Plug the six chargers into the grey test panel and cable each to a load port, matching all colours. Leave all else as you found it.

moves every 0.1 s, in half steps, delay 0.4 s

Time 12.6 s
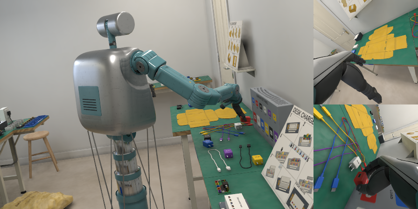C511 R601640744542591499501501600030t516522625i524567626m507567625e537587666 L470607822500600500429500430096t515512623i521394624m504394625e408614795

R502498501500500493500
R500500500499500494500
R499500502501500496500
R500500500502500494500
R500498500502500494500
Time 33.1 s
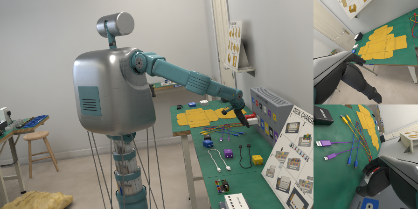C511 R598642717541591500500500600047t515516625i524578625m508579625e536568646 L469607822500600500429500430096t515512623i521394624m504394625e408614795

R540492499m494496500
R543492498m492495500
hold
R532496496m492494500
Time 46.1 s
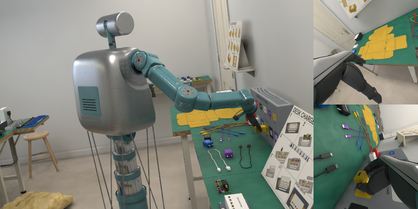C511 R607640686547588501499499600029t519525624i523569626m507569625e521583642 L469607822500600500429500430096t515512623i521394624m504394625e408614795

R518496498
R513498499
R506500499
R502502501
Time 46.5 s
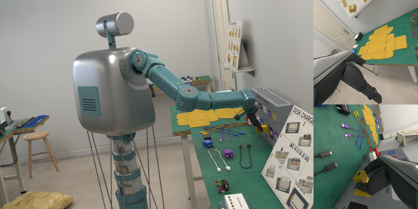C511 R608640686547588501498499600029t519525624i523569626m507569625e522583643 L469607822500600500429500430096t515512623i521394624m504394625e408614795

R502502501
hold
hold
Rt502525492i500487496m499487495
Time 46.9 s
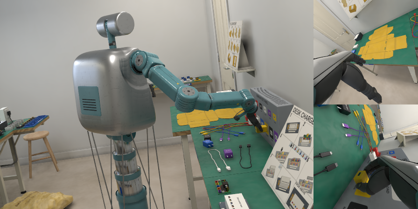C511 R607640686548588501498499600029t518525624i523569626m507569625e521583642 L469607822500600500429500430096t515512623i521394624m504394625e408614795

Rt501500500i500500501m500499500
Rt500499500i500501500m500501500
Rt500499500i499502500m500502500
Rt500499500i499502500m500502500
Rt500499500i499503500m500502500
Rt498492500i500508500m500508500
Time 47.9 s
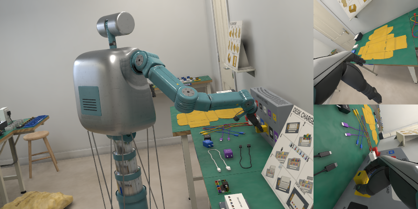C511 R608640686549587501500499600036t518521624i522572626m507572626e521583642 L470607822500600500429500430096t515512623i521394624m504394625e408614795

hold
R490490500
R471472499
R445462505500510500500
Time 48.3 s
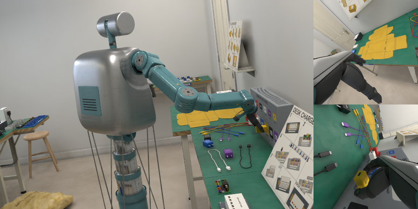C511 R608640686549587501500499600061t516509624i523584626m507584625e521583642 L470607822500600500429500430096t515512623i521394624m504394625e408614795

R418466516500526503500
R403480527500542503500e412506462
R401496533502552504500e403542493
R403504537503558502500e396576527
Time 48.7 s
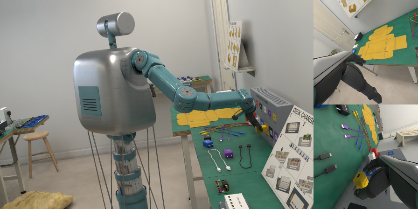C511 R605637686549587501500499600061t515509624i524584626m507585625e518582640 L470607822500600500429500430096t515512623i521394624m504394625e408614795

R406508536503560502500e393592559
R407508538503562502500
R409510536502562504500
R413510537502562504500e411562599
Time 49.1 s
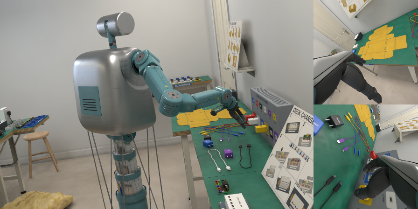C511 R586633690546588488526499597061t515509624i524585626m507585625e501584633 L469607822500600500429500430096t515512623i521394624m504394625e408614795

R419510538500560503500e438540581
R421518535499556504500e455522554
R421534525500550503500e463506528
R436546514500538503500e475496504
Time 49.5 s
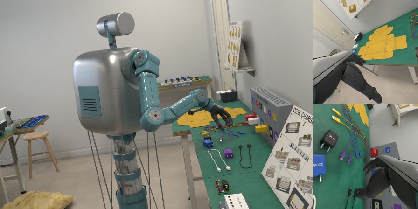C511 R566635697535589472565498576061t515509624i524585626m507585625e478603649 L470607822500600500429500430096t515512623i521394624m504394625e408614795

R465552505e498494486
R489542502500506500500e510494482
hold
hold
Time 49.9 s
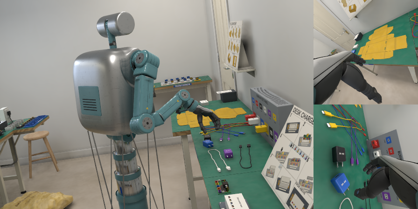C511 R548640704519591462590500544061t515509624i524585626m507585625e467608661 L470607822500600500429500430096t515512623i521394624m504394625e408614795

R500500500
hold
Re495502507
Re482504519
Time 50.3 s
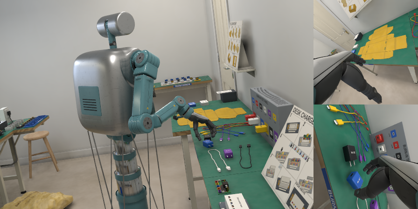C511 R543647705515591461593500536061t515509624i524585626m507585625e467607659 L470607822500600500429500430096t515512623i521394624m504394625e408614795

Re472506529
R501504498t500505501i500498500m500497500e472504529
R501520498t500506501i500496500m500495500e483502517
R503536500t500506500m500495500e494500505
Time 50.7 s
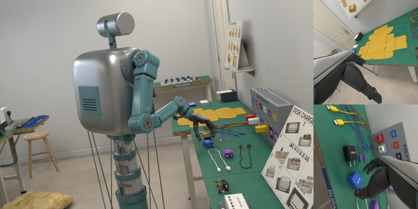C511 R543648705515591461593500536061t515509624i524585626m507585625e466607659 L470607822500600500429500430096t515512623i521394624m504394625e408614795

R501538498499498502500t500504500i500496500m500495500e499500502
R500530500t500503500i500495500m500495500e499500502
R500518500500500500500t500504500i500495500m500495500
Ri500494500m500495500
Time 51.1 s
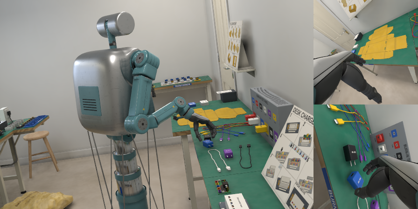C511 R543649705515591461593500536055t515513625i524583626m507582625e461608664 L469607822500600500429500430096t515512623i521394624m504394625e408614795

R500500500t500504500i500494500m500495500
Rt499504500i500494500m500495500
Rt499504500i500493500m500495500
Rt500505500i500493500m500495500
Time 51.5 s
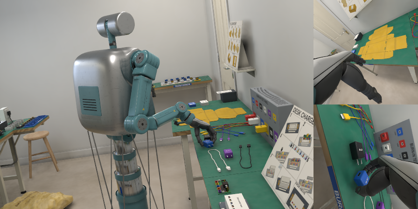C511 R543656705515591460593501536045t516517625i524577626m507576625e461608665 L470607822500600500429500430096t515512623i521394624m504394625e408614795

Rt500501500i500498500m500499500
Rt501512497i499495498m500496498
Rt502522494i499491497m499492497
R500494500t503527492i498488496m499489496
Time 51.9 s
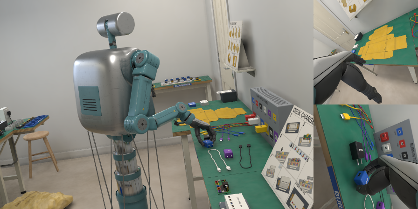C511 R543656705515591460593500536035t515521625i524570626m507570626e461608665 L470607822500600500429500430096t515512623i521394624m504394625e408614795

R501474498t502525493
R508454499500494500500i498486496m500487495
R530448499500478500500t502525493m500488496
R552452500500462500500
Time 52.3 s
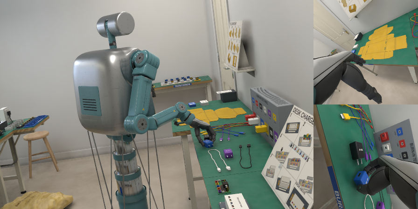C511 R543656705515591460593501536031t515523624i524569626m507569625e461608665 L470607822500600500429500430096t515512623i521394624m504394625e408614795

R566468500500452500500
R570482501500446500500
R572488499499444502500
R573490497499444502500
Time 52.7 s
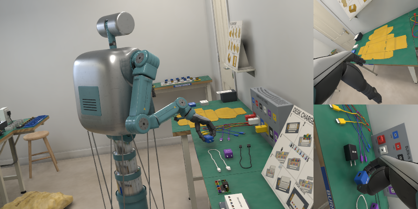C511 R546648705518591461591500542031t515523624i524568625m507569625e464608662 L469607822500600500429500430096t515512623i521394624m504394625e408614795

R574490499502446501500
R574490499502446501500
R573490497502444501500
R570490498502446501500
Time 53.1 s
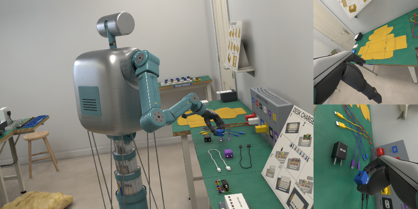C511 R561643705530590470568501573030t515523624i524568625m507569625e484601646 L470607822500600500429500430096t515512623i521394624m504394625e408614795

R564492499502456501500
R559494500502464501500
R559496500500472500500e581424528
R563498498500482500500e550474530
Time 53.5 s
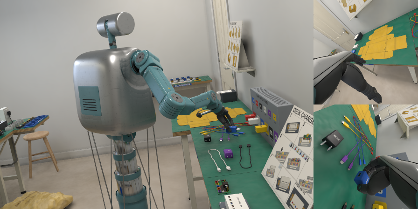C511 R577641705539591484534502594030t515523624i524568625m507569625e508583634 L470607822500600500429500430096t515512623i521394624m504394625e408614795

R557500499500488500500
R546502501
R532504503
R516502502
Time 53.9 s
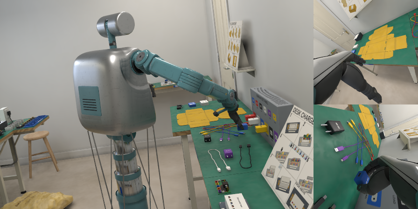C511 R590640705542591496507502600030t515523624i524568625m507569625e529561636 L470607822500600500429500430096t515512623i521394624m504394625e408614795

hold
hold
hold
hold
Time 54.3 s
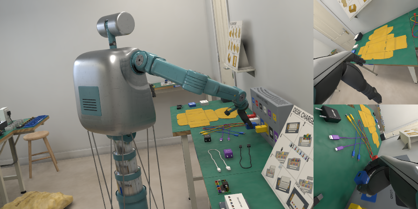C511 R600640705542591498501502600030t515523624i524568625m507569625e532566641 L470607822500600500429500430096t515512623i521394624m504394625e408614795

R502502501501500498500
R506502502502500497500
R508502503
R508500503502500497500
R506500502
R507500500
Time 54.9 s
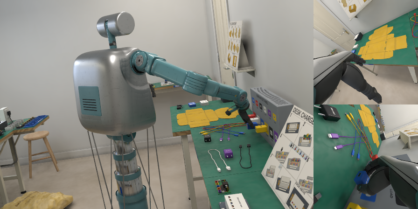C511 R601640705542591498501502600030t515523624i524568625m507569625e532567641 L470607822500600500429500430096t515512623i521394624m504394625e408614795

R510500500
R510500500
hold
hold
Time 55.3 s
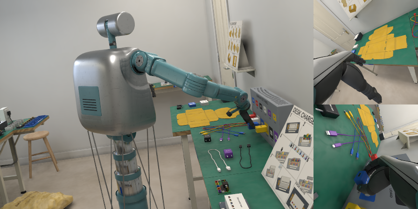C511 R603641706544590499501500600030t515523624i524568625m507569625e532569642 L470607822500600500429500430096t515512623i521394624m504394625e408614795

R504498501t503530490i498484496m499486495
R508498499t505544480i497477492m499479490
R511498498t506546478i497476491m499478490
R513498499t505547477i497474490m498477489
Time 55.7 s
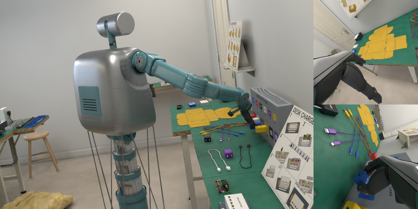C511 R604641706544590499501500600030t515523624i524568625m507569625e532570643 L470607822500600500429500430096t515512623i521394624m504394625e408614795

R516496499
R517496500
R520496499
R516498499
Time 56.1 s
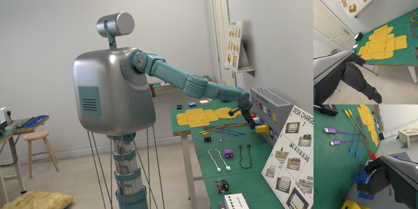C511 R605641705544590499501500600029t516524624i524568625m508568625e532570643 L469607822500600500429500430096t515512623i521394624m504394625e408614795

R518494498
R521494498
R523494499501502498500
R524494497
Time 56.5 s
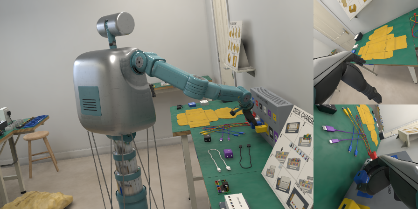C511 R607640705543590499501500600029t516524624i526568625m506568625e533571645 L469607822500600500429500430096t515512623i521394624m504394625e408614795

R527494497
R530494496
R532494496
R530496496
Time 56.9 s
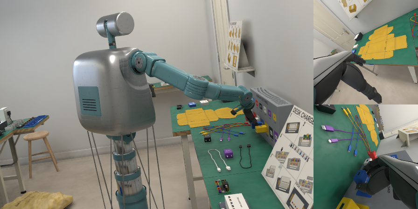C511 R608640706542591499501500600029t518524624i527568625m506568625e534572646 L469607822500600500429500430096t515512623i521394624m504394625e408614795

R527494497
hold
R518496498
R511498498
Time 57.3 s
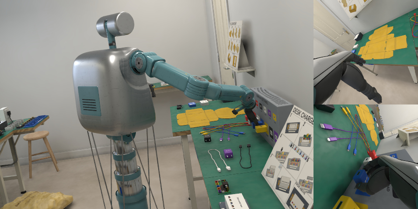C511 R609640705542591499501500600029t520524624i527569625m505568625e534573647 L469607822500600500429500430096t515512623i521394624m504394625e408614795

R503500500
R497502500
R497502500
hold
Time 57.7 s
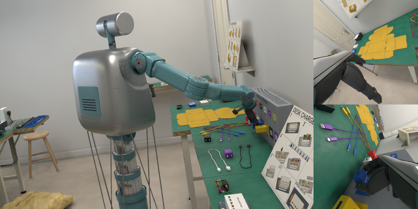C511 R609640705542591499501500600029t520524624i528569625m505568625e534573647 L469607822500600500429500430096t515512623i521394624m504394625e408614795

hold
Rt503536486i495480494m501482493
Rt501513497i498493499m500494498
Rt500499500i500501500m499500500
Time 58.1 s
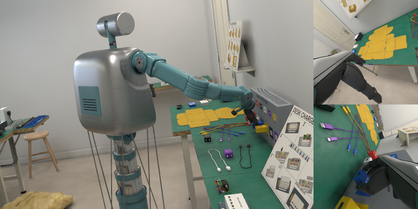C511 R608640705543590499502500600029t517524624i527568625m505568625e534572645 L470607822500600500429500430096t515512623i521394624m504394625e408614795

R500502500t500499500i501501500m499501500
Rt500499500i501502500m500502500
Rt500499500i501502500m500502500
Rt500495499i500505499m500505499
Rt499489499i498510499m501511499
Rt499487500i498513500m501515500
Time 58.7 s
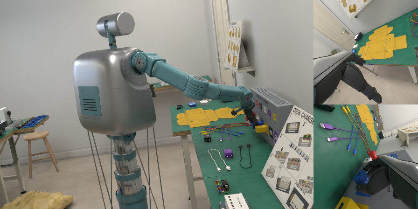C511 R608640705544590499502500600034t517522625i526570626m504570625e533572645 L469607822500600500429500430096t515512623i521394624m504394625e408614795

Rt499491500i498509500m502510500
Rt499496500m501503500
Rt499500500i499501500m501499500
R497498500
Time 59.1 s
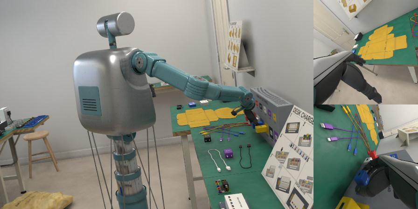C511 R608641705544590499502500600048t517515624i526578625m505578625e533572645 L470607822500600500429500430096t515512623i521394624m504394625e408614795

R483482500
R467466499500502500500e500436466
R454468502498512499500e507414466
R449478513499520502500e504426476
R446484521500522503500e483482478
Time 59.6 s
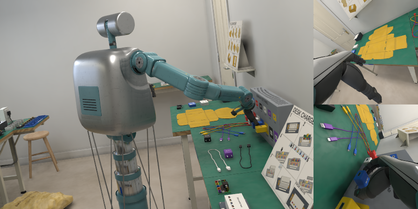C511 R608640705544590499502500600061t515509624i524585625m506584625e533572645 L470607822500600500429500430096t515512623i521394624m504394625e408614795

R446488521503528502500e448556476
R446496518502540501500e426612487
R447500524500550500500
R443506529498556499500
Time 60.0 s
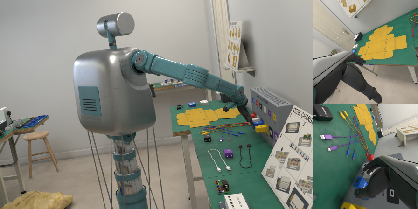C511 R600634706544590495509501600060t515509624i524585625m506584625e534558639 L469607822500600500429500430096t515512623i521394624m504394625e408614795

R438506532501560498500
R437506531501560498500
R437506531500560500500
R437508531499560502500
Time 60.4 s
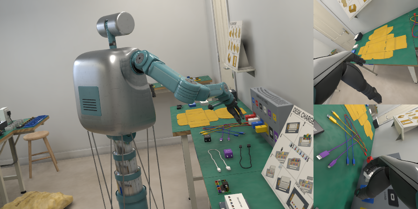C511 R588633710540591485535500594060t515509624i524585625m506584625e521576637 L469607822500600500429500430096t515512623i521394624m504394625e408614795

R437508531499560502500
R438508529498560499500
R438506529498558499500
R436508528499558502500
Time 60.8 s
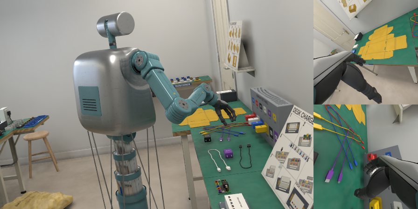C511 R574635717530591470571499570060t515509624i524585625m506584625e509598650 L469607822500600500429500430096t515512623i521394624m504394625e408614795

R439512528499558502500e451532598
R446526525499552502500e451522583
R455540519499542502500e459514559
R473550510500526500500e470508528
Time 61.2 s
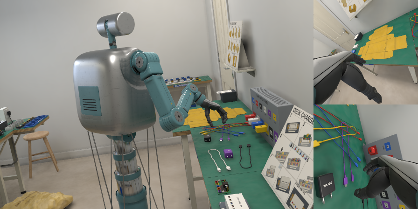C511 R560636723515591461594499533060t515509624i524585625m506584625e501611670 L470607822500600500429500430096t515512623i521394624m504394625e408614795

R488548504
R497530500500502500500
hold
hold
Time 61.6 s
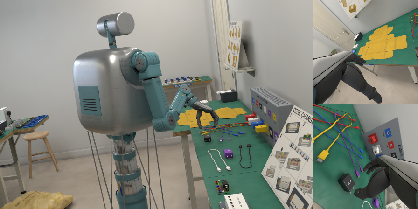C511 R548641728498591458600500496060t515509624i524585625m506584625e492616687 L469607822500600500429500430096t515512623i521394624m504394625e408614795

R500502500t500501500
R501518498t500506500i500495500m500495500
R501534498497500500500
R503536500t500505500i500495500m500495500
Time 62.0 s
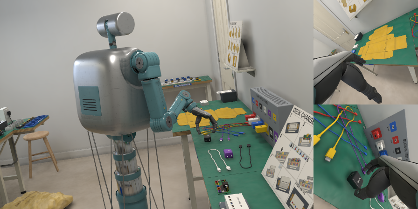C511 R546648729496591458600500491060t515509624i524585625m506584625e489616688 L470607822500600500429500430096t515512623i521394624m504394625e408614795

R502530501t500504500i500495500m500495500
R500518500t500504500i500495500m500495500
Ri500495500m500495500
Rt500504500i500495500m500496500
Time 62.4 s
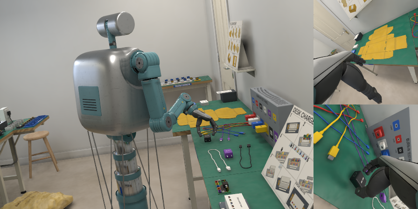C511 R546652728496590457600500491051t515514624i524580625m506580625e489617687 L470607822500600500429500430096t515512623i521394624m504394625e408614795

Rt500504500i500495500m500496500
R500500500t500504500i500495500m500496500
Rt500504500i500495500m500496500
Rt500504500i500494500m500496500
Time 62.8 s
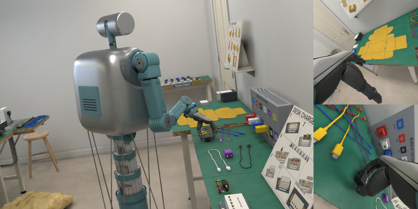C511 R546655728496590457600500491042t515518624i524575625m506574625e488617687 L470607822500600500429500430096t515512623i521394624m504394625e408614795

Rt499500500i500499500m500501500
Rt500510498i499496499m500497499
R500496500t502520495i498492497m500493497
R501476498500498500500t503526493i498488497m499489496
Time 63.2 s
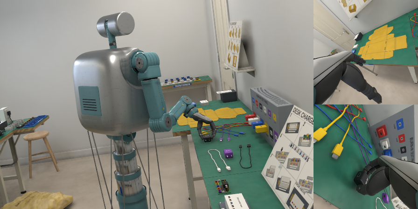C511 R546655729496590457600500491034t515521624i524570626m506570625e488617687 L470607822500600500429500430096t515512623i521394624m504394625e408614795

R505454493500494500500t503524493
R518448474500480500500i499486496m499488496
R532454451500464500500e526486418
R542470434500452500500
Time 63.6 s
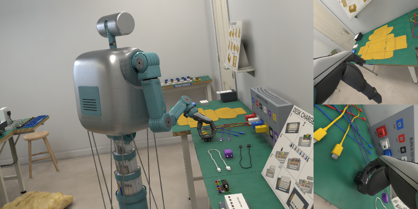C511 R546655728496590457600500491031t515523624i524569625m507569625e488617687 L470607822500600500429500430096t515512623i521394624m504394625e408614795

R546484427498446499500t502524493
R549490424498444499500
R549492424498444499500
R549492424500444500500
